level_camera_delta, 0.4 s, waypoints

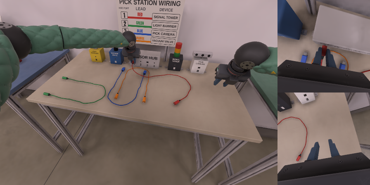R 392 390 478, 11 90 42, 97 0 -25, 32. L -41 468 822, 9 91 41, 98 0 -21, 14. Camera 1384, 0 69 73, 100 0 0

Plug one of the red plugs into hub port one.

R501501501500500500500 L501500503501500500486
